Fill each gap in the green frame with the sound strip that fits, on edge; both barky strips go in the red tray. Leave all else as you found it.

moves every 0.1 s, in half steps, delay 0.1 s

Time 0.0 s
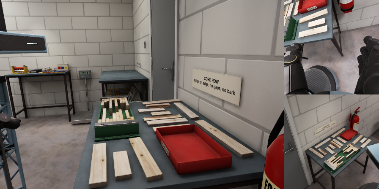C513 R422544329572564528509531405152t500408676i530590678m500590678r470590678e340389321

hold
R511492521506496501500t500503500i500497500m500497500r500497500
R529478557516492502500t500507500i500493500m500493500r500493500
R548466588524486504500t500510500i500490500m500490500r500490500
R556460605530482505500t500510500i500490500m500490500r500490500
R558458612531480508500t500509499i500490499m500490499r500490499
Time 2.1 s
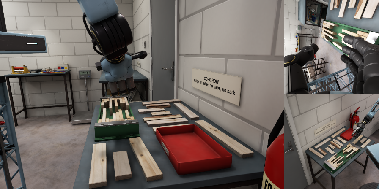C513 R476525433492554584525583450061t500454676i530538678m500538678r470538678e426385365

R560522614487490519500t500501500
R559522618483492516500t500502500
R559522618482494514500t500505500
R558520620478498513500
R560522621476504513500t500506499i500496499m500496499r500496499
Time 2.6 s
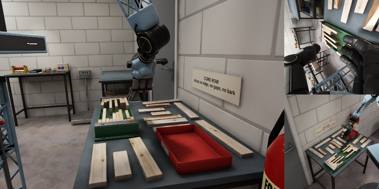C513 R492532463475561575516579441054t500459676i530537678m500537678r470537678e446392393

R560522622477508511500t500501500i500499500m500499500r500499500
R560524622475510510500t500501500i500501500m500501500r500501500
R558522620473512508500i500502500m500502500r500502500
R555520617472514503500i500501500m500501500r500501500
R550518605466512496500e498506621
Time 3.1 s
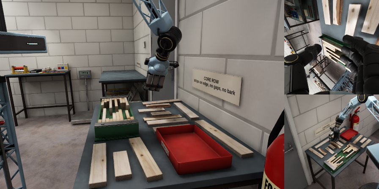C513 R508538495472574561504565424051t500461676i530536678m500536678r470536678e455398426

R544516594458508485500e487494616
R537512582452502478500e475486613
R530508569449498473500e468486618
R526508560449496473500e462494625
R523514557451494473500e461510630
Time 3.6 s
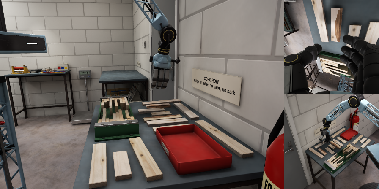C513 R519542517486595529508530405051t500462676i530536678m500536678r470536678e452399457

R522526553453494474500e462528626
R517546537466496481500
R510566517480498489500
R507576498491500494500
R503568495
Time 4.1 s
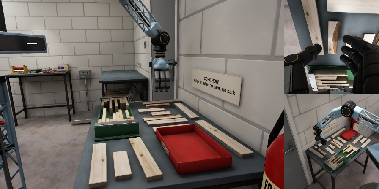C513 R523554527500600499513499401051t500462676i530536678m500536678r470536678e446408484

R499540496
R500514498
hold
hold
hold
hold
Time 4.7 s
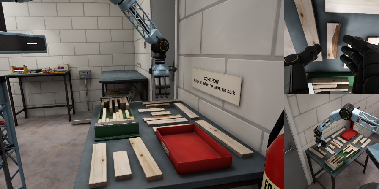C513 R524561526501600499513498401051t500462676i530536678m500536678r470536678e447414486

R499498496
hold
hold
hold
R499518496
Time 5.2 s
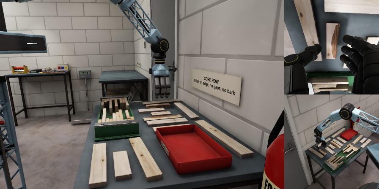C513 R524561526501600499513499401051t500462676i530536678m500536678r470536678e447414486

R500536494501498502500
R500550494
R501550496
R498540500
R498528501
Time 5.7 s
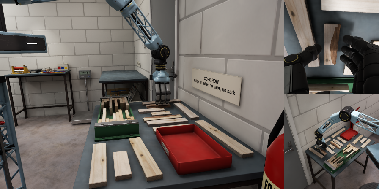C513 R524571525500600499514499401051t500462676i530536678m500536678r470536678e449421486

R498526500
R498528500
R500522500
R500512500
R500510498
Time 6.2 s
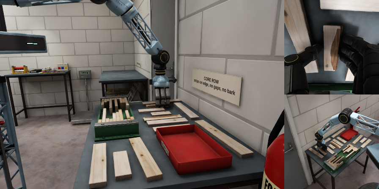C513 R523577525500600499514499401051t500462675i530536678m500536678r470536678e450427487

R500514498
hold
Rt500500501i500500501
hold
Rm500500501r500500501
Rt500501501i500499501m500499501r500499501
Rt500504500i500495500m500495500r500495500
Rt500508500i500492500m500492500r500492500
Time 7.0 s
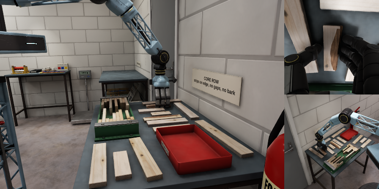C513 R523577525500600500514500401050t500462676i530536678m500536678r470536678e450427487

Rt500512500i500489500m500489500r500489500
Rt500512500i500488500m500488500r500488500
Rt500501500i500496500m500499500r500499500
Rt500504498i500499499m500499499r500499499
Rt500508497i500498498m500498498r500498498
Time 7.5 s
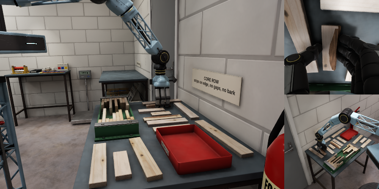C513 R523577525500600500514500401041t500464677i530528679m500528679r470528679e451427486

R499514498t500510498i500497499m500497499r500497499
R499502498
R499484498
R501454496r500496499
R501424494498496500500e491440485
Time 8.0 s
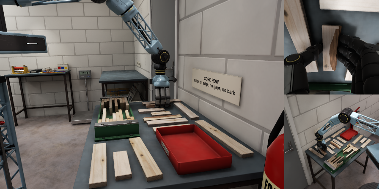C513 R523575525500600500514500401041t500465676i530529678m500529678r470529678e450426486

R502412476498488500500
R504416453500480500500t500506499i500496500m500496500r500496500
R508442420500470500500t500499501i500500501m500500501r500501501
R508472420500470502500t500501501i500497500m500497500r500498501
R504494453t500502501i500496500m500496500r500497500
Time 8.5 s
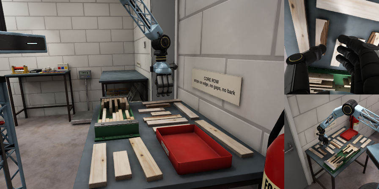C513 R524556512501600499531499405028t500473675i530525678m500525678r470525678e449408477

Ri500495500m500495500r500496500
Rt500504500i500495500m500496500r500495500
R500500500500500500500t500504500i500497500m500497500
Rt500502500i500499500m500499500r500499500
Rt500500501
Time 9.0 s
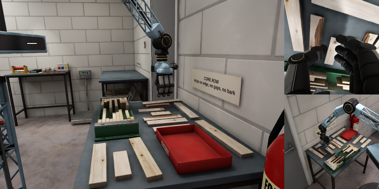C513 R525556510500600499535499406019t500477675i530519678m500519678r470519678e450406473

Rt500499500
R497506505498502500500m500501500
R492522523496506499500t500495500i500506500m500506500r500506500
R485538544492512498500t500488500i500514500m500513500r500513500
R482546553488520497500t500486500i500516500m500515500r500515500
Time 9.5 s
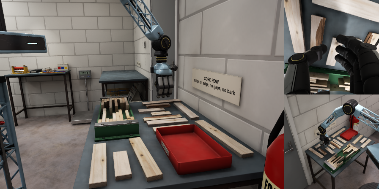C513 R524559513501600497532497405024t500475676i530522678m500522678r470523678e450408476

R481546551489522495500t500489500
R485538544491516496500m500506500
R490528531494508499500t500497500
R494514515
R499504504
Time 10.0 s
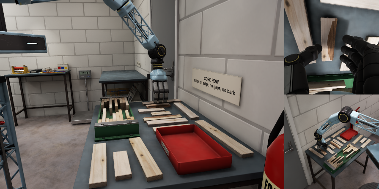C513 R520569524501599489519489402050t500462676i530536678m500536678r470536678e445420492

R498498500500500498500
hold
R500500500
hold
hold
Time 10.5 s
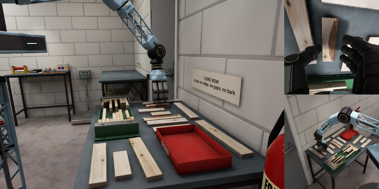C513 R520569524502599489519489402050t500462676i530536678m500536678r470536678e445419493

R500508500
R500520500
R500526498
R500524498
R502516492
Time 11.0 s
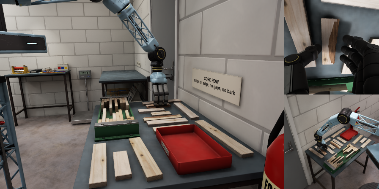C513 R520574524502599489519489402050t500462676i530536678m500536678r470536678e446423493

R502508484502500500500
R501508488510500502500
R500514502520500503500
R498514508518500502500
R499510506
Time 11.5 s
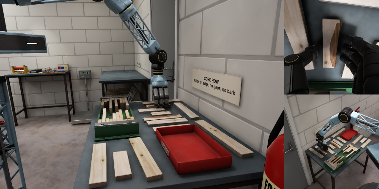C513 R520577523501600499519499402050t500462676i530536678m500536678r470536678e450423486

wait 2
Rt500499500
hold
Rt500500501i500499500m500499500
Rt500504500i500496500m500496500r500496500
Rt500508500i500492500m500492500r500492500
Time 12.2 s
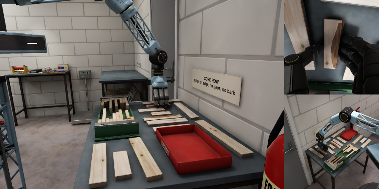C513 R520577523501600500519500402050t500463676i530536678m500536678r470536678e450424485

Rt500510500i500490500m500490500r500489500
Rt500512500i500488500m500488500r500488500
Rt500502500i500500499m500500499r500501500
Rt500505498i500500499m500500499r500501499
Rt500508496i500499498m500499498r500499498
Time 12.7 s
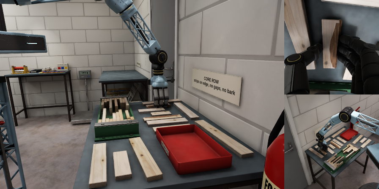C513 R520577524500600500519500402042t500466677i530531678m500531678r470531678e450423485

Rt500508497i500496499m500497499r500497499
Rt500509498i500495499m500495499r500496499
hold
hold
R499494498
R499480498
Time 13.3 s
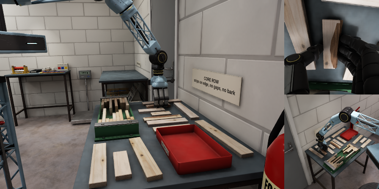C513 R520577523501600500519500402041t500467676i530531678m500531678r470531678e450424485

R500456498
R501436496500498500500
R502422484500492500500
R504420466500486500500
R508438436500476502500e506444444
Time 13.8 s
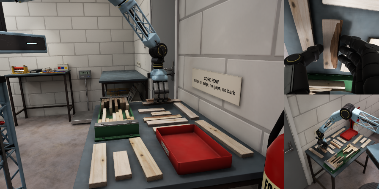C513 R520565522501600500521500402041t500467676i530531678m500531678r470531678e448413483

R512462410500468502500e517458424
R515484392500462500500e522468413
R515494382500460500500
R514498380500458500500
R515500378500458502500
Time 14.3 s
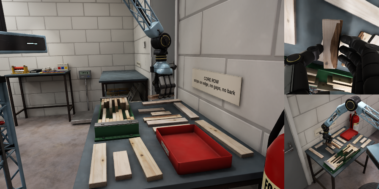C513 R523556499501600500549499413041t500467676i530531678m500531678r470531678e451402464

R515500378500460502500
R514498380502460500500
R515498378500460500500
R515498378500460500500
R514500380500460500500e506502394
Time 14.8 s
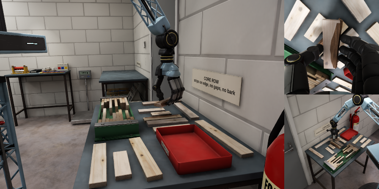C513 R527555466501600500578499437041t500467676i530531678m500531678r470531678e455399439

R516500380500458500500
R516500378500458500500
R516500380500460500500
R514500380500460500500
R514500380502460500500
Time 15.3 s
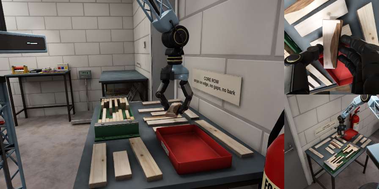C513 R531555431501600501597499474041t500467676i530531678m500531678r470531678e455401408

R515500378500460500500
R515502382500460500500
R513510400500464500500e487532420
R509524418500470500500
R506534446500478498500
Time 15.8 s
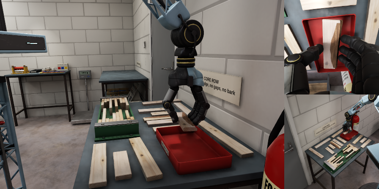C513 R534556404500600501600500506041t500467676i530531678m500531678r470531678e452407389

R504536470500486498500
R501524488498492500500
R501510496
hold
hold
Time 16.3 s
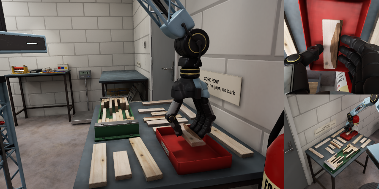C513 R535563396500600501598499519041t500467676i530531678m500531678r470531678e452414383

hold
hold
R500500502
R499500504
hold
hold
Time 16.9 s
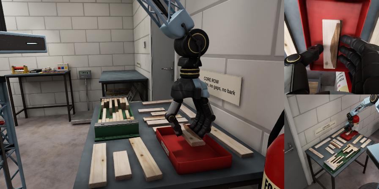C513 R535563396500600501598499519041t500467676i530531678m500531678r470531678e452414384

hold
R502512500502502500500
R504528501
R502542500502502500500
R501544502
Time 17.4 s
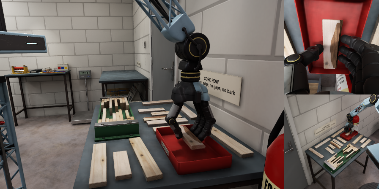C513 R535567396500600502598500518041t500467676i530531678m500531678r470531678e453416384

R500538500
R500530500500500498500
R500520498
R500512498
R498506500
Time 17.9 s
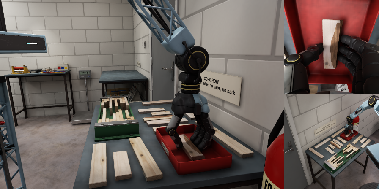C513 R535575396501600503599499517041t500467676i530531678m500531678r470531678e455423384

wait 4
Rt500506498i500496499m500497499r500497499
R500500500t500502500i500499500m500499500r500499500
Rt500499500i500501500m500501500r500501500
R500496500
R500488500t500499500i500501500m500501500r500501500
R500474500t500499500i500501500m500501500r500501500
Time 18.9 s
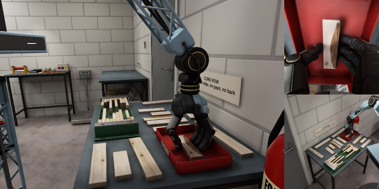C513 R535575397501600502599499517044t500465676i530532678m500532678r470532678e455423384

R500456500t500497500i500503500m500503500r500503500
R500442500t500495500i500505500m500504500r500504500
R500436500t500496500i500504500e484456492
R500438500
R500462500m500501500
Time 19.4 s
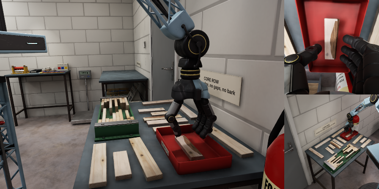C513 R535562396501600502599498517051t500462676i530537678m500536678r470536678e452414383

R500486500
hold
hold
hold
hold
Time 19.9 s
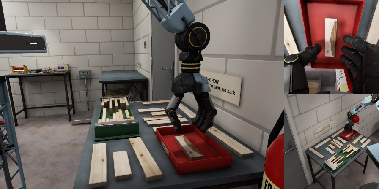C513 R535559396501600503599499517052t500461676i530537678m500537678r470537678e451411383

R496492538500510500500t500501500i500499500r500499500
R492486580500522500500
R489484617499530498500
R488492629499534498500
R487496631499538498500e514474599
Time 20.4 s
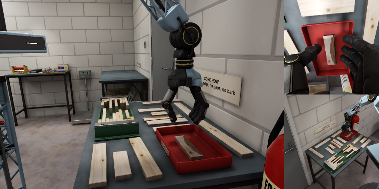C513 R534557414502600502600498501052t500462676i530536678m500537678r470536678e453406393

R487500631499540498500m500499500e513480604
R487500633500540498500
R487498633500540498500
R487500631499540498500
R487500631499538498500
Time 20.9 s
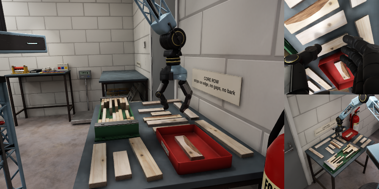C513 R531557449505600501593496464051t500462676i530536678m500536678r470536678e456401421

R487498633499538498500
R489498631498540500500
R489498631496540499500e486512614
R487502631497538497500
R487502631497538497500
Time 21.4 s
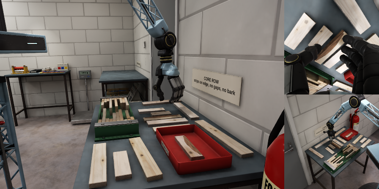C513 R529557484505600496575494434051t500462676i530536678m500536678r470536678e454401452

R487500633498540500500
R487500633498540500500
R488500629497538497500
R488502627497538497500
R490508621498536500500
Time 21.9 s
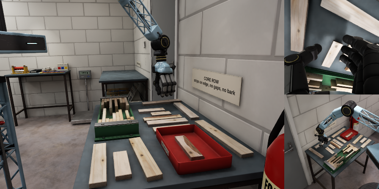C513 R526557519504600492546491412051t500462676i530536678m500536678r470536678e448409481

R490526603498528500500e484566564
R493540583498520500500e490572549
R494548564500514500500
R496546547500508498500
R498530524500504498500
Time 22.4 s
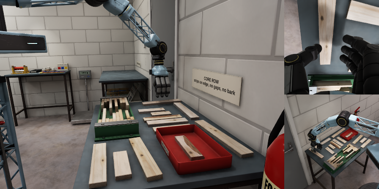C513 R524565542502599490526489404051t500462676i530536678m500536678r470536678e444427498

hold
R500498500
hold
hold
hold
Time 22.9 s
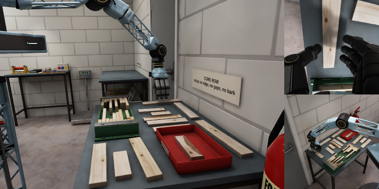C513 R524568544503599490525489404051t500462676i530536678m500536678r470536678e443432500

R498514500
R498528500
R500536500
R500530500
R498522500
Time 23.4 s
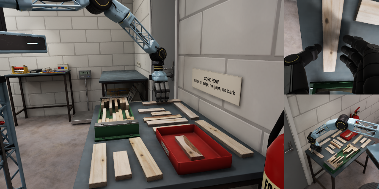C513 R524574544502599490525489404051t500462676i530536678m500536678r470536678e444435500

R500516500
R500508500
hold
Rt500499500
hold
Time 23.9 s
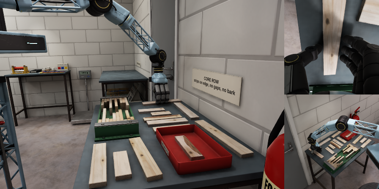C513 R524576544503600490525490404050t500463676i530536678m500536678r470536678e444438500

Rt500501500i500498500m500498500r500499500
R500504498t500505500i500494500m500495500r500495500
R500502498t500508500i500491500m500491500r500492500
Rt500511500i500489500m500489500r500489500
Rt500507501i500493500m500489500r500489500
R499502498500500500500t500501500i500499499m500499499r500501500
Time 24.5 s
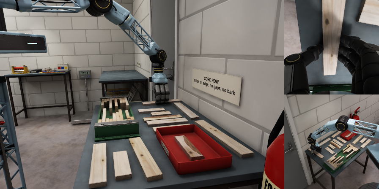C513 R524576544503600490525490404040t500466676i530529679m500529679r470529678e444438500

R499502498504500501500t500504498i500498498m500499498r500501499
R500500494514500503500t500508497i500497498m500498498r500499498
R503496488525500506500t500509497m500496499r500497499
R504494483532500510500t500508498i500496499
R504492483534500511500
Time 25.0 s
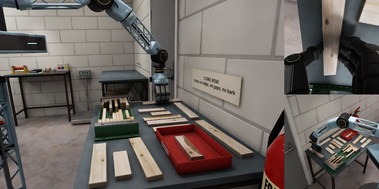C513 R524575543500600503525503403040t500467676i530529678m500530678r470530678e448435494

R504492484537500509500
R503494486537500509500
R504496484536500511500
R504498484536500511500
R503498486539500510500i500496499m500495499r500496499
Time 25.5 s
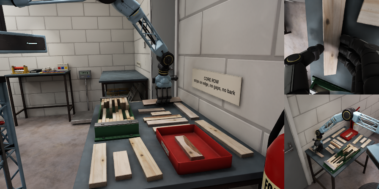C513 R525574540492594533524534409038t500468675i530529678m500529678r470529678e459432470

R504498484539500510500
R504500484539500510500
R503502486536500511500t500503500i500499501m500498500r500499500
R503506486536500511500t500503499i500498500r500499500
R503508488535502509500t500504499m500497499
